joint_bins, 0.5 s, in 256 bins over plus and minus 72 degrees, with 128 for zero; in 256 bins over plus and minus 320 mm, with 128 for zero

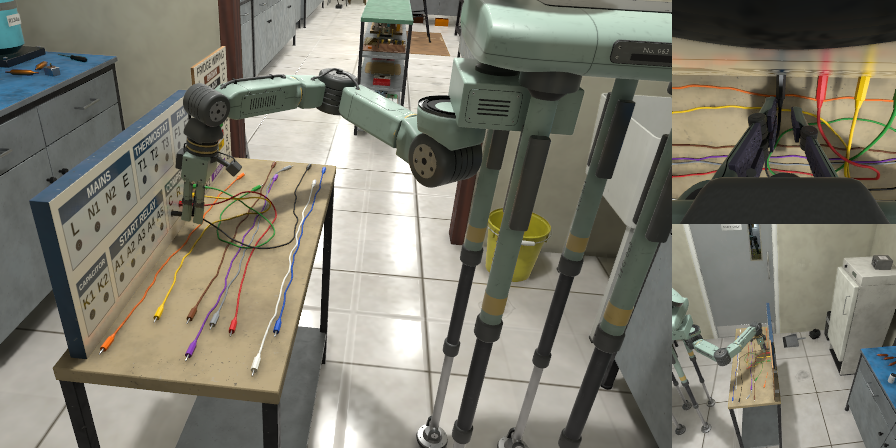R joints 52 96 -83 107 89 -88 55, 748 22 849, 18 0 -98, 1 -100 0, 18. Torso joints 596. Base. Camera 363 1020 1410, 6 -87 -49, -99 -10 4

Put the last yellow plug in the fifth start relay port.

127 133 138 137 137 123 121 39 128 128 128 128
